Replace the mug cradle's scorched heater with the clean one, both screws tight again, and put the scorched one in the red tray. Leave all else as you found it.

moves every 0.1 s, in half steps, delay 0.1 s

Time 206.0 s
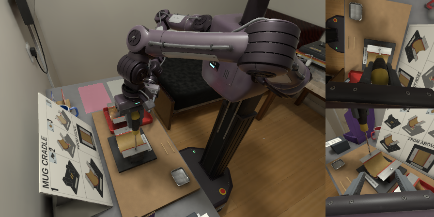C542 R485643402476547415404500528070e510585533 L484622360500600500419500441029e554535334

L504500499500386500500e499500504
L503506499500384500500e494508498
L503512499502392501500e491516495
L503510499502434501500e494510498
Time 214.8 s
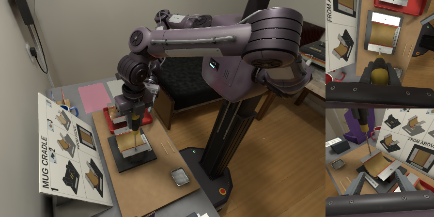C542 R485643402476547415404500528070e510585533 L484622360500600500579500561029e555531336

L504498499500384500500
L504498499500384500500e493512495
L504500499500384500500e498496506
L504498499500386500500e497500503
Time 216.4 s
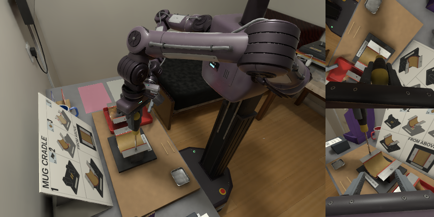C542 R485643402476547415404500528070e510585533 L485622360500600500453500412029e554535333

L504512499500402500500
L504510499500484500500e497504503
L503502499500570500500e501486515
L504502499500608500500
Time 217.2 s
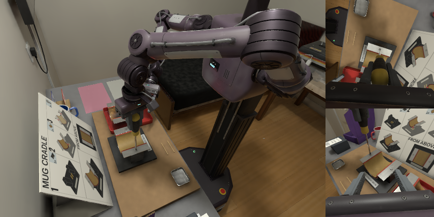C542 R485643402476547415404500528070e510585533 L484624360500600501416500446029e554532336

L504502499499618502500e501486515
L503502499500616500500e495498507
L503502499500616500500e494506500
L503502497499618502500e496506499
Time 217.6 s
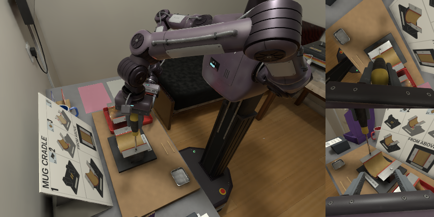C542 R485643402476546415404500528070e510585532 L485624360500600500405500531029e555529339

L503502497499618502500e499502504
L503502497499616502500e497502503
L503502499499616502500e494506498
L503502499499618502500e496504501
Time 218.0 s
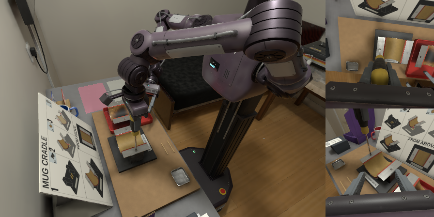C542 R485643402476546415404500528070e510585533 L485624360500600500464500593029e555529339

L503502499500616500500e496500505
L503502499500616500500e497502503
L503502499502618501500e497502501
L503502499502618501500e497502501
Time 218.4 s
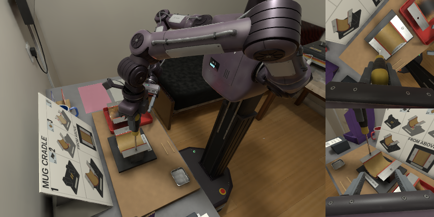C542 R485643402476547415404500528070e510585532 L485624360500600500549500587029e555529339

L503502499501614503500e495508496
L503502499499592502500
L503502499500572500500e496504501
L503502499500566500500
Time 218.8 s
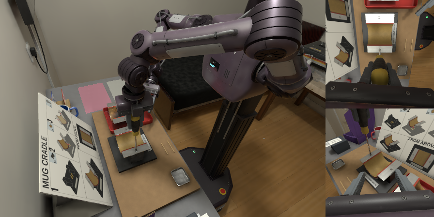C542 R485643402476547415404500528070e510585532 L485624360500600500596500529029e555529339

L503502499500564500500e499500504
L503502499502564501500
L504502499500560500500
L504502501499540502500
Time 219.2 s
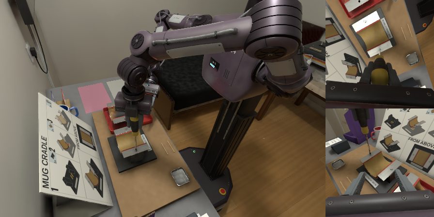C542 R485643402476547415404500528070e510585532 L484624360500600500599500484029e555528339

hold
hold
hold
R513486498502492501480 L503502499500500500500
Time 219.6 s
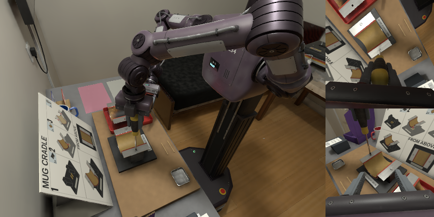C542 R485643402476546415404500528070e510585532 L485624360500600500597500475029e555527340

R524472498502482501500 L503496499500494500500
R532460499502474501500 L504478499
R539450497502468501500 L508456503504496501500
R545446499504464501500 L521450514517482506500
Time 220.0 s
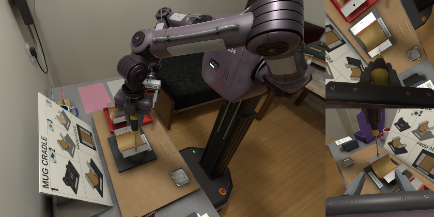C542 R490637402489548413401499513062e511582534 L484621360500600500597500477029e556527341

R545448499504464501500 L534462523532464512500
R546448496502464501500 L543480528543444509500
R544448495503464499500 L545494533552428502500
R541448498504464499500 L546500538558422493500
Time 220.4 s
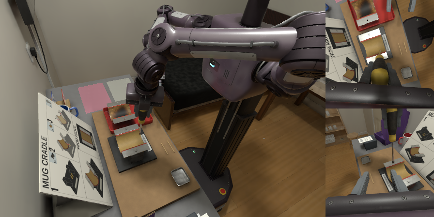C542 R500625402512549414401498485050e512579535 L492614366489596524599508513029e568529325

R540450502504466501500 L546504538560424488500e579586412
R535458504502472501500 L548506539564428481500e582590428
R527468501500478500500 L550508539566432475500e583594441
R517480500500486500500 L550514539569436470500e585596454
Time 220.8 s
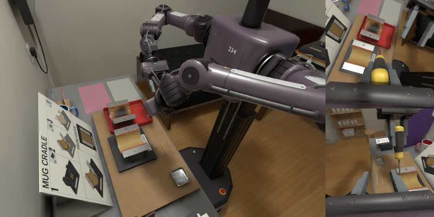C542 R507615403531551420407499463050e509578532 L501616375475579556575479563029e586548305

L548518537572444465500e580586472
L547518534573450458500
L544518531570456453500
L537516526564460447500
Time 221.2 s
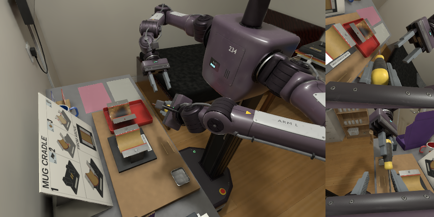C542 R509614402535551422409499459050e507578531 L512620382465550579532427560029e604566298

L527510518555466443500
L516504510539476452500
L506502502521484465500
L502500501509492482500
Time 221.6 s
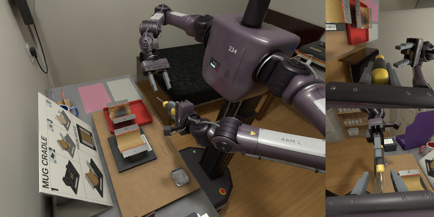C542 R509614402535551421409499459050e507578531 L516622385461534586489406532029e613574298

L501498503502498494500
hold
hold
R510510484
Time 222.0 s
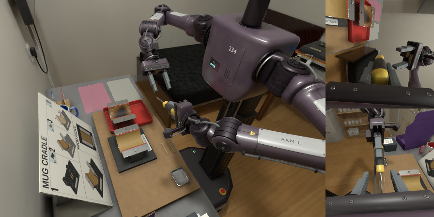C542 R509614402535551421409499459050e507578531 L516622386461534586482406530029e613575298

R517522466
R520528456501500498500
R521528454
R519524460
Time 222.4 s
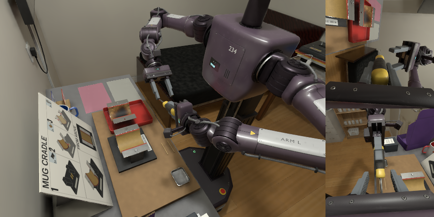C542 R512619395535551422409500459050e502581525 L516622386461534586483406530029e613575298

R517520470
R510510484 L504498501
hold
hold
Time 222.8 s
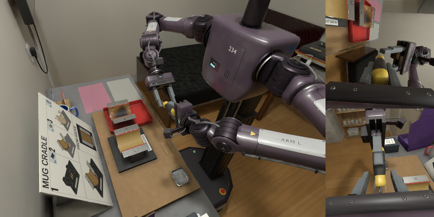C542 R514623389535551422409500459050e497585519 L516622385461534586483406530029e613575298

R501498503500500500460
R501498503500500500460
R501500503500500500460
hold
hold
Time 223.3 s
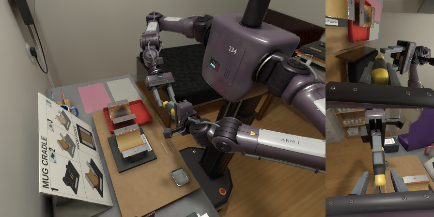C542 R514623389535551422409500459049e497585519 L516622385461534586483406530029e613575298

R502498501500500500460
R502498501500500500473
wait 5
L502500501500500500531
hold
hold
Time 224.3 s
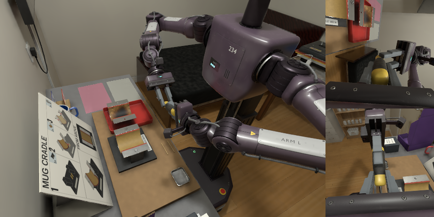C542 R514623389535551422409500459025e497585519 L516622385462534586483406530029e613575298

hold
hold
hold
L507494492
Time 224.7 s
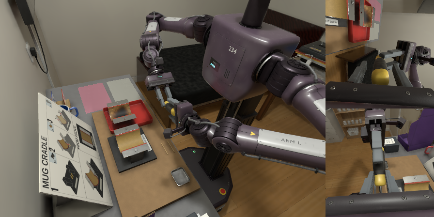C542 R514623389535551422409500459025e497585519 L516622385462534586483406530060e613575298

L517486472
L525478449
L532472435499500502500
L532472429494500506500
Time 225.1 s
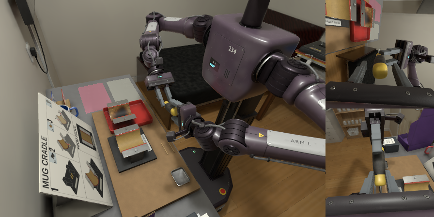C542 R514623389535551422409500459025e497585519 L519619379461534586483406530060e620574299

L529474425483498511500
L523476419470498519500
L521478414457498529500
R502510501501500503500e494496494 L520476409449498535500e552514525
